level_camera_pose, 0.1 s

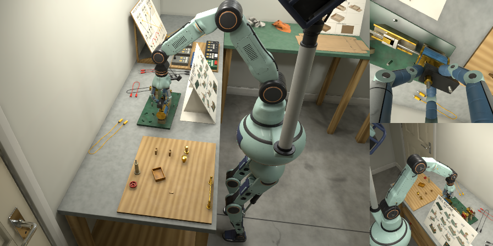R -92 849 1181, 0 100 -1, -21 -1 -98, 30, tips 0 -24 145, 19 11 146, -19 11 146. Base. Camera 1853, 2 65 76, 100 -3 0
R477712545500600499479499402030t500500500i500500500m500500500 B500500500

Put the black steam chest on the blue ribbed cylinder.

R477712548499600500481499402015t500506498i485497494m515496494
